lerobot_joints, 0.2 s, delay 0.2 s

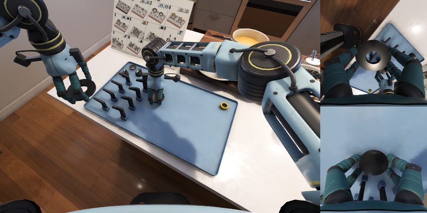R joints 92 -1 -113 57 -75 72 61, 538 17 18, 0 0 -100, -99 10 0, 58, tips 19 -37 131, 19 37 131, -19 38 131, -19 -38 131. L joints 87 61 -69 116 -84 106 66, 421 238 198, 2 -1 -100, 98 18 1, 67, tips 19 40 130, 19 -42 131, -19 -42 131, -19 40 131. Torso joints 750. Base. Head 0 55. Camera 126 2 524, 57 0 -82, 0 -100 0
{"right_j1.pos": 92.4, "right_j2.pos": -0.6, "right_j3.pos": -112.6, "right_j4.pos": 56.8, "right_j5.pos": -75.4, "right_j6.pos": 72.5, "right_j7.pos": 60.8, "right_grip.pos": 52, "right_thumb_x.pos": 19.0, "right_thumb_y.pos": -36.5, "right_thumb_z.pos": 130.8, "right_index_x.pos": 18.6, "right_index_y.pos": 37.2, "right_index_z.pos": 130.9, "right_middle_x.pos": -18.6, "right_middle_y.pos": 38.0, "right_middle_z.pos": 130.9, "right_ring_x.pos": -18.6, "right_ring_y.pos": -37.5, "right_ring_z.pos": 131.1, "left_j1.pos": 87.0, "left_j2.pos": 60.7, "left_j3.pos": -68.7, "left_j4.pos": 115.6, "left_j5.pos": -83.5, "left_j6.pos": 106.2, "left_j7.pos": 65.8, "left_grip.pos": 60, "left_thumb_x.pos": 19.3, "left_thumb_y.pos": 40.3, "left_thumb_z.pos": 130.4, "left_index_x.pos": 18.6, "left_index_y.pos": -42.5, "left_index_z.pos": 130.8, "left_middle_x.pos": -18.6, "left_middle_y.pos": -41.8, "left_middle_z.pos": 130.9, "left_ring_x.pos": -18.6, "left_ring_y.pos": 40.5, "left_ring_z.pos": 130.8, "t1.pos": 750.1, "forward.pos": 0.0, "left.pos": 0.0, "turn_left.pos": 0.0, "pan.pos": 0.1, "tilt.pos": 55.0}

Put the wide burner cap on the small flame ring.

{"right_j1.pos": 92.1, "right_j2.pos": -0.9, "right_j3.pos": -112.6, "right_j4.pos": 56.1, "right_j5.pos": -75.4, "right_j6.pos": 72.5, "right_j7.pos": 60.4, "right_grip.pos": 0, "right_thumb_x.pos": 19.0, "right_thumb_y.pos": -6.9, "right_thumb_z.pos": 122.7, "right_index_x.pos": 18.6, "right_index_y.pos": -5.9, "right_index_z.pos": 115.4, "right_middle_x.pos": -18.6, "right_middle_y.pos": -5.3, "right_middle_z.pos": 115.9, "right_ring_x.pos": -18.6, "right_ring_y.pos": 5.7, "right_ring_z.pos": 115.6, "left_j1.pos": 87.0, "left_j2.pos": 60.6, "left_j3.pos": -68.7, "left_j4.pos": 115.3, "left_j5.pos": -83.6, "left_j6.pos": 106.3, "left_j7.pos": 65.6, "left_grip.pos": 46, "left_thumb_x.pos": 17.9, "left_thumb_y.pos": 9.2, "left_thumb_z.pos": 123.4, "left_index_x.pos": 23.6, "left_index_y.pos": 4.5, "left_index_z.pos": 116.4, "left_middle_x.pos": -13.6, "left_middle_y.pos": 5.2, "left_middle_z.pos": 114.9, "left_ring_x.pos": -13.6, "left_ring_y.pos": -5.5, "left_ring_z.pos": 114.8, "t1.pos": 750.0, "forward.pos": 0.0, "left.pos": 0.1, "turn_left.pos": 0.0, "pan.pos": 0.1, "tilt.pos": 55.0}
